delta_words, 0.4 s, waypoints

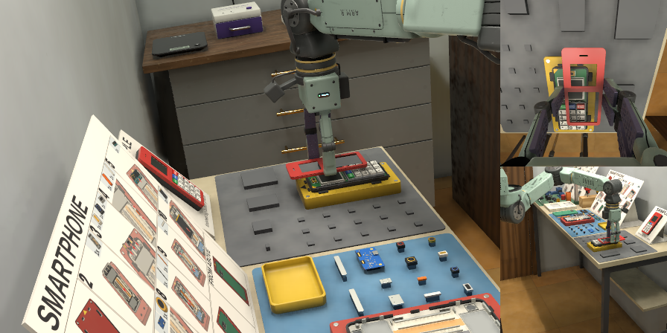R 63 440 1022, -1 100 0, -11 0 99, 57. Base. Camera 1259, -6 39 92, 99 14 0

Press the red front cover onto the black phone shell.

R right 30 near 18 tipaway 0 close 5 B500500500
